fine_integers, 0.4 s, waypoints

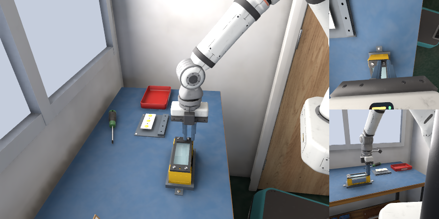R 515 281 882, 0 -1 -100, -95 -31 1, 14. Camera 318 852 1371, 38 -76 -54, -90 -43 -3
51514,28115,88235,25381,-18362,25,1409

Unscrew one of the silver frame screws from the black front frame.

51502,28122,88215,31116,-3812,-48,0
